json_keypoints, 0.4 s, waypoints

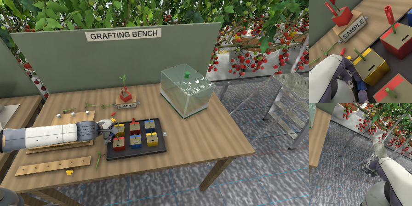R 393 -517 411, 0 0 -100, 100 0 0, 96, tips 15 -12 123, 21 106 124, 4 106 125, -13 107 122, -28 104 102. L 470 343 15, 2 -8 -100, -98 -21 0, 11, tips 18 -28 106, 18 -63 108, 6 -44 66, -10 -41 59, -21 -40 54. Base. Head 15 45. Camera 129 21 664, 68 18 -71, 26 -97 0
{"right": {"points": [393.0, -517.1, 531.2, 335.0, -517.1, 411.2, 451.0, -517.1, 411.2], "thumb": [14.9, -12.0, 123.1], "index": [21.1, 105.7, 124.2], "middle": [3.9, 106.3, 125.3], "ring": [-12.6, 106.7, 121.6], "little": [-28.1, 104.4, 102.2]}, "left": {"points": [467.6, 352.2, 134.4, 454.9, 339.6, 14.7, 485.0, 346.1, 14.8], "thumb": [18.0, -27.5, 106.0], "index": [18.3, -62.8, 107.8], "middle": [6.4, -43.8, 66.3], "ring": [-9.5, -40.6, 58.8], "little": [-21.2, -39.8, 53.8]}, "base": [0.0, 0.0, 0.000], "head": [0.258, 0.784]}

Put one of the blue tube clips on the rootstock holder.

{"right": {"points": [392.7, -517.2, 531.1, 334.8, -517.3, 411.1, 450.8, -517.3, 411.2]}, "left": {"points": [467.3, 352.3, 159.2, 455.8, 339.9, 39.5, 483.6, 345.9, 39.6], "thumb": [17.4, -28.0, 105.2], "index": [18.8, -59.6, 106.3], "middle": [6.4, -44.8, 66.3], "ring": [-10.5, -41.6, 58.8], "little": [-20.9, -39.8, 53.6]}, "base": [0.1, -0.2, 0.000]}
